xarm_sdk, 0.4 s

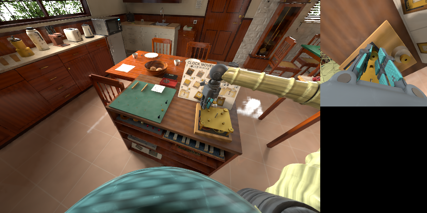R 601 -367 107, -1 0 -100, 12 -99 0, 19. Base. Camera 131 -10 608, 70 -8 -71, -11 -99 0
arm.set_servo_cartesian([600.6, -366.8, 106.9, -179.8, 0.3, 7.1])
arm.set_gripper_position(147)
base.move(0.0, 0.0, 0.0)

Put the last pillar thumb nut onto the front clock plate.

arm.set_servo_cartesian([600.9, -366.5, 106.5, -180.3, 0.2, -36.4])
arm.set_gripper_position(88)
base.move(0.1, 0.0, 0.0)
